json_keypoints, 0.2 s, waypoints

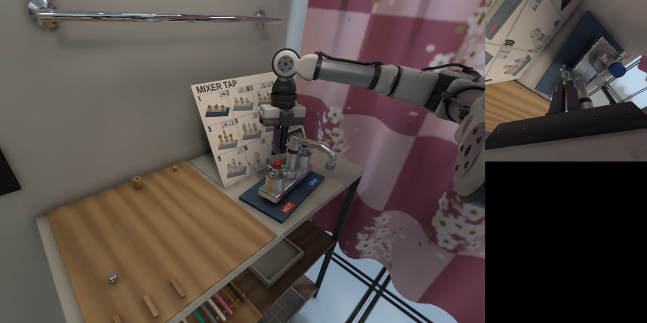R 674 -78 121, -12 4 -99, -38 -92 1, 6. Base. Camera 232 351 451, 70 -49 -53, -54 -84 5
{"arm": {"points": [689.1, -82.8, 240.1, 679.4, -66.3, 120.9, 669.5, -90.2, 121.2]}, "base": [0.0, 0.0, 0.000]}

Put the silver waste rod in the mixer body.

{"arm": {"points": [688.9, -82.8, 228.1, 678.2, -69.0, 108.9, 670.6, -87.5, 109.2]}}
